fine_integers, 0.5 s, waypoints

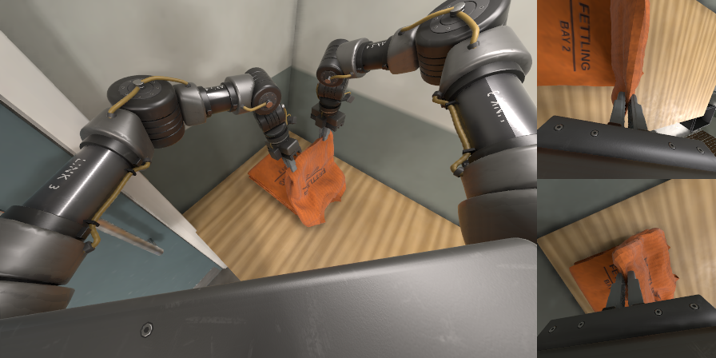R 628 -299 253, 0 -11 -99, -84 -54 6, 7. L 497 -144 252, -22 -36 -91, -77 -50 39, 7. Base. Head -8 56. Camera 121 -10 761, 55 -8 -83, -14 -99 0
62779,-29936,25297,26788,-14529,806,694,49654,-14436,25208,24051,-12486,-450,717,0,0,0,-1406,9791

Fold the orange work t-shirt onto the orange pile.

65233,-27670,22061,27214,-14692,1416,566,52170,-12253,21893,24655,-12969,-238,470,-3,0,3,-1388,9786
